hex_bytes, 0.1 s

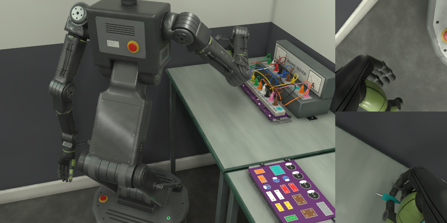R 312 817 1668, -2 99 -11, -11 11 99, 2, tips 18 34 106, 18 57 108, 6 45 62, -10 43 56, -22 42 51. L -496 1229 1248, 6 65 -75, 41 -71 -58, 36, tips 15 -21 124, 21 -72 126, 4 -73 125, -12 -73 122, -27 -75 109. Base. Camera 1668, 0 55 83, 100 1 0

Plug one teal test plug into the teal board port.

8CC7A77D0836751887FFF7FF80E7FF8007F38008008008008008008008008008007FD7FF8048008008009E4800800800800800800800800800800800800800800800800800800
